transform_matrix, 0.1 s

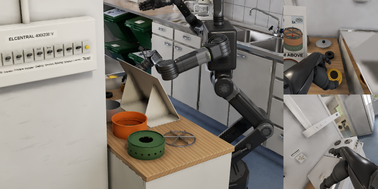R 450 -348 1263, 60 73 -33, 78 -62 5, 96, tips 15 -12 123, 21 106 124, 4 106 125, -13 107 122, -28 104 102. L 564 41 884, 49 -39 -78, -63 -78 0, 41, tips 15 -8 125, 15 -85 125, 7 -44 74, -10 -40 66, -21 -39 60. Base. Camera 416 2568 1782, 2 -93 -37, -100 -3 1
right matrix: 0.170 0.783 0.599 0.450 0.289 -0.620 0.729 -0.348 0.942 0.049 -0.332 1.263; gripper: 0.096; thumb: 0.015 -0.012 0.123; index: 0.021 0.106 0.124; middle: 0.004 0.106 0.125; ring: -0.013 0.107 0.122; little: -0.028 0.104 0.102
left matrix: 0.610 -0.625 0.486 0.564 -0.491 -0.780 -0.387 0.041 0.621 -0.002 -0.783 0.884; gripper: 0.041; thumb: 0.015 -0.008 0.125; index: 0.015 -0.085 0.125; middle: 0.007 -0.044 0.074; ring: -0.010 -0.040 0.066; little: -0.021 -0.039 0.060
base: 0.000 0.000 0.000

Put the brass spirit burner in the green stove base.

right matrix: 0.169 0.783 0.599 0.450 0.290 -0.620 0.729 -0.348 0.942 0.050 -0.332 1.263
left matrix: 0.610 -0.626 0.485 0.566 -0.491 -0.780 -0.388 0.038 0.621 -0.002 -0.784 0.867; index: 0.015 -0.086 0.125; ring: -0.010 -0.041 0.066
